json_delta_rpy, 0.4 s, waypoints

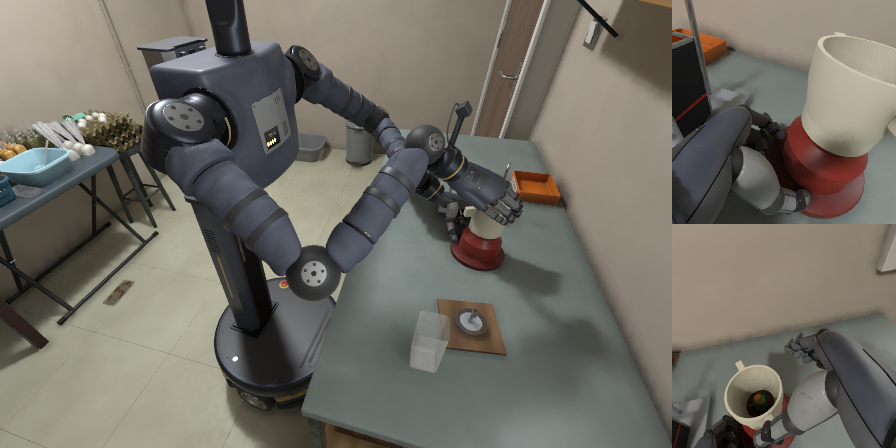R 614 49 1024, 25 59 -76, 92 -39 0, 96, tips 15 -11 123, 21 105 124, 4 105 125, -13 106 122, -27 100 105. L 606 132 845, 45 -55 -70, -78 -62 -1, 47, tips 17 -4 124, 16 -88 126, 6 -43 73, -10 -41 65, -21 -40 59. Base. Camera 518 -604 1428, -29 71 -64, 93 37 -2

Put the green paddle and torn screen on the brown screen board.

{"right": {"position": {"x": 6.5, "y": 8.5, "z": -12.7}, "rotation": {"roll": 0.0, "pitch": 0.1, "yaw": 0.0}, "thumb": {"thumb_x": -0.3, "thumb_y": -0.9, "thumb_z": -0.4}, "index": {"index_x": 0.0, "index_y": 1.0, "index_z": 0.8}, "middle": {"middle_x": 0.0, "middle_y": 0.7, "middle_z": 0.0}, "ring": {"ring_x": 0.0, "ring_y": 1.4, "ring_z": -0.5}, "little": {"little_x": -1.2, "little_y": 4.8, "little_z": -2.3}}, "left": {"position": {"x": 0.5, "y": -1.5, "z": -8.2}, "rotation": {"roll": 0.1, "pitch": 0.7, "yaw": 0.2}, "grip": 0.48, "thumb": {"thumb_x": -1.9, "thumb_y": -1.6, "thumb_z": 0.2}, "index": {"index_x": -1.6, "index_y": 0.3, "index_z": -0.1}, "middle": {"middle_x": 0.0, "middle_y": 0.0, "middle_z": -0.8}, "ring": {"ring_x": 0.0, "ring_y": 0.0, "ring_z": -0.1}, "little": {"little_x": 0.3, "little_y": 0.0, "little_z": 0.2}}}
